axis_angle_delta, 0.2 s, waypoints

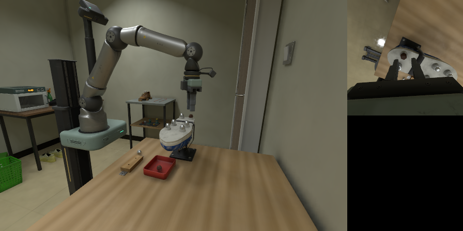R 615 -36 213, 0 0 -100, 50 -87 0, 30. Base. Camera 742 -694 348, -29 92 -25, 95 30 1

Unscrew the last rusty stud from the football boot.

position: 0.2 0.4 -0.3; rotation: 0.43 -0.09 -0.90 0.3
base: 0.0 0.0 0.0
